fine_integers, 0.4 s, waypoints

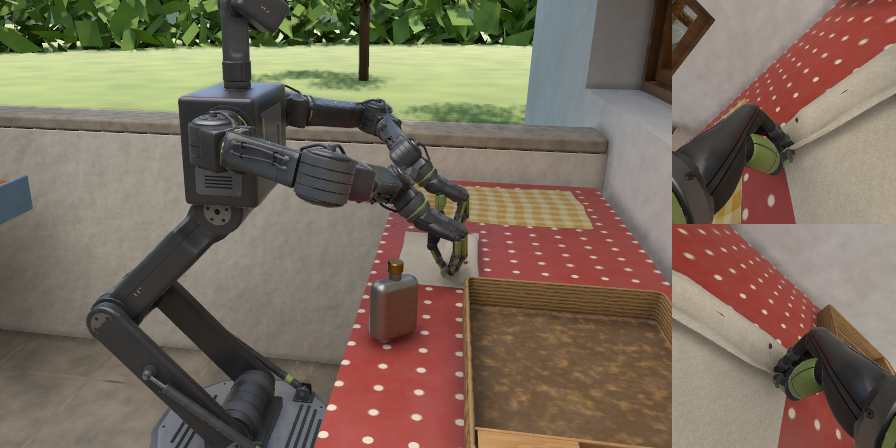R 526 -130 32, 15 -2 -99, 99 -4 15, 0, tips 15 31 123, 20 45 124, 4 44 124, -13 47 122, -28 49 110. L 536 118 33, 15 -1 -99, -99 5 -15, 0, tips 16 -33 123, 21 -46 124, 5 -45 124, -12 -47 122, -27 -49 109. Base. Camera 486 -1390 565, -16 93 -33, 99 17 1
52581,-12977,3188,21848,20881,1484,0,1488,3144,12322,2044,4506,12372,393,4433,12408,-1271,4720,12176,-2796,4921,10950,53570,11768,3250,-20919,21902,-1683,0,1556,-3312,12333,2075,-4648,12435,480,-4487,12402,-1244,-4749,12198,-2729,-4908,10942,0,0,0

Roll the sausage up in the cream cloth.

52616,-12989,2452,21952,20953,1279,0,1617,4407,11938,1973,3824,12062,418,4314,12310,-1270,4740,12174,-2794,4957,10948,53547,11734,2475,-20993,22053,-1532,0,1650,-4353,12000,2007,-3812,12041,488,-4252,12270,-1244,-4832,12198,-2713,-4941,10939,-10,0,1
